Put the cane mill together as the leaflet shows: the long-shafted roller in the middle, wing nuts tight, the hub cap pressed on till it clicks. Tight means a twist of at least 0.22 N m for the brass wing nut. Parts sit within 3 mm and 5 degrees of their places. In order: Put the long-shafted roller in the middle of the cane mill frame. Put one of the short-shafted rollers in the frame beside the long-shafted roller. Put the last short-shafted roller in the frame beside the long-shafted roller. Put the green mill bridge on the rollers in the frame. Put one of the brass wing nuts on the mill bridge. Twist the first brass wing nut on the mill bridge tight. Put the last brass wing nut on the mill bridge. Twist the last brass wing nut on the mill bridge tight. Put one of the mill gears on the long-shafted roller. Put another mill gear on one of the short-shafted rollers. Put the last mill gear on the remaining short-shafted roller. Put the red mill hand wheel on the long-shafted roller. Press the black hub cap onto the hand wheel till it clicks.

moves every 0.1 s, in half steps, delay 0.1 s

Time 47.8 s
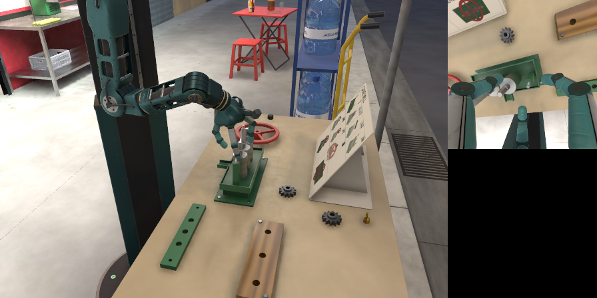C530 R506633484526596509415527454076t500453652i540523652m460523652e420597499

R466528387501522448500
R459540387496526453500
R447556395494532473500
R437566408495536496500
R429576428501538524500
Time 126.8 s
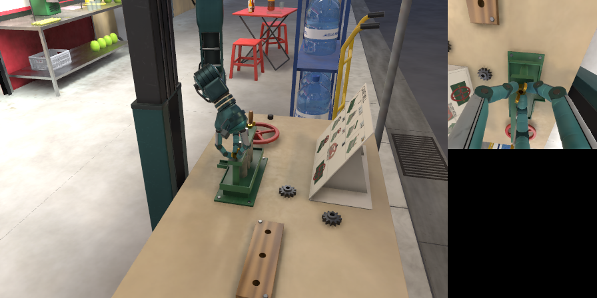C530 R504639486509599504427504569014t500483652i512507651m487508652e488606557

R500502500500514500500i498495499m505493497
R500502500500506500500i498495499m505493497
Ri498495498m505493497
Ri498495498m505493497
Ri499495498m505493497
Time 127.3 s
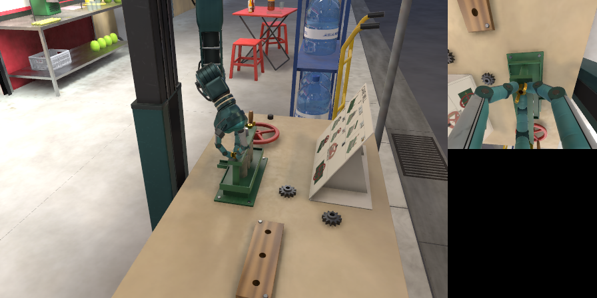C530 R504639486510599503436504577014t500483652i512507651m487508652e488605559

Rt500506497i499496498m504494497
Rt500503499i500498500m502497499
Rt500499500i500500501m499500500
R500502498500500502500t500499500i501501500
Rt500498500i502501500m498501500
R498500496502500502500t500498500i502501500m498501500
R496498494502500502500t500496500i505503500m496502500
R496498490502500504500t500491500i510506500m490506500
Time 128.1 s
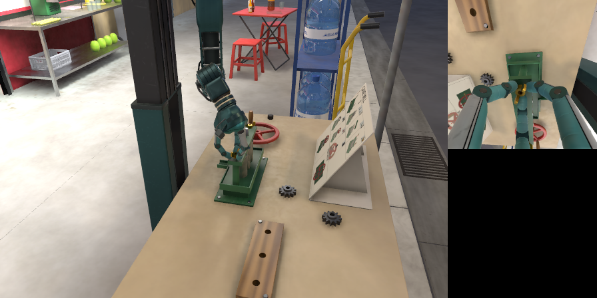C530 R504639485509600504436502577020t500480652i514508652m484509652e488605559

R496498490502500504500t500486500i515508501m484509500
R494498492502500504500t500483500i517510501m482510500
R494498492502500504500t500489500m489506500
R494500492502500504500m496502500
R496500492504500504500
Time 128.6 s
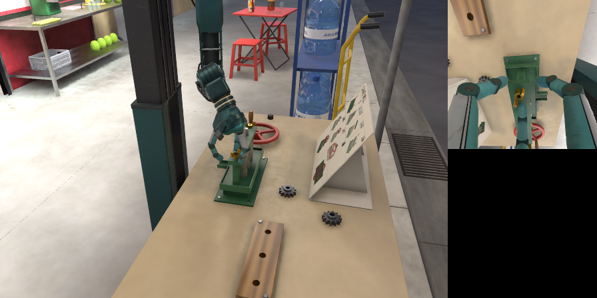C530 R502639483505600506436499577061t500462652i533519653m465520652e488606555

R496498492
R496498494502500504500
R496500496
hold
hold
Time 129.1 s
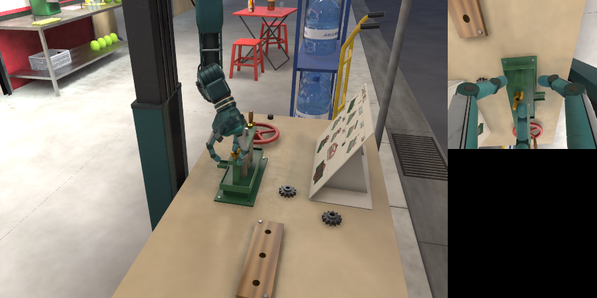C530 R501639482502600508436495577062t500461652i534520653m466520652e488606551

hold
R514500496
R528498487
R527498467
R518500449
R494500448
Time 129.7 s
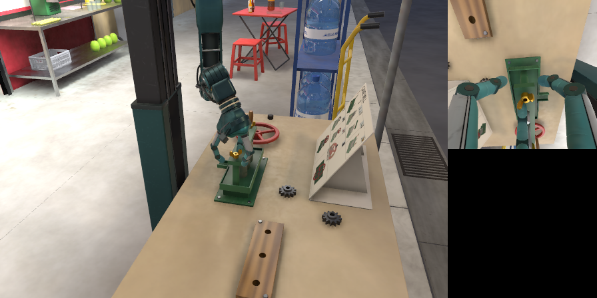C530 R505638479502600508436495577063t500461652i534520653m465520653e487607547

R469500461m504498500
R454500487
R450500514m507496499
R465500539
R484502553m504498499
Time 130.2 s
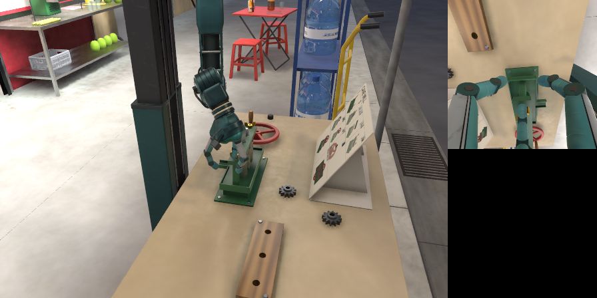C530 R498638472503600508437496577062t500461652i534520653m466520653e488607541

R514502552
R537502539m497502501
R550502512m495503501
R550502484m494504501
R533502461m494503501
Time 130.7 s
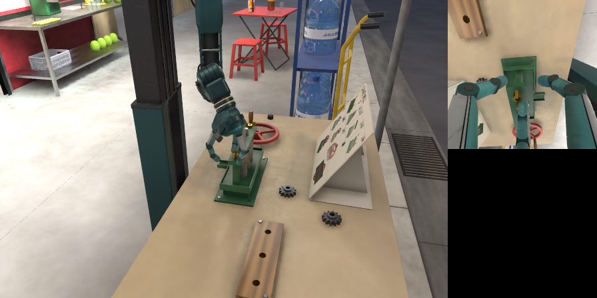C530 R502639481502600508436495577058t500461652i534520653m471517652e487606551

R508500450m497502501
R482500453
R461500467
R452500494m505497499
R451500520m507496499
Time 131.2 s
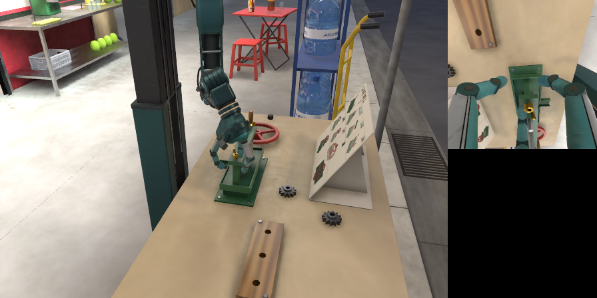C530 R503639471503600509436495577067t500461652i534520653m460523654e488607540

R465500541
R488502554m504498499
R518504549
R539504535m497501500
R550502506m496502501
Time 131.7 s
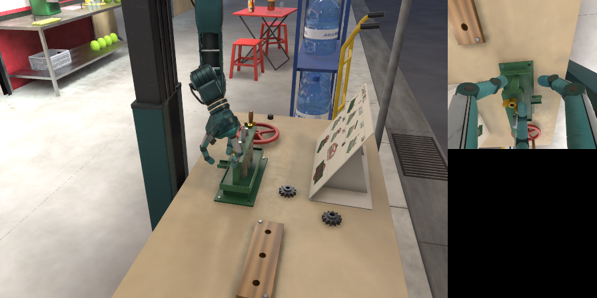C530 R497639479503600508437496577059t500461652i534520653m470517651e488607549

R547500480m495503501
R529500459
R506500450
R479500455
R459500471
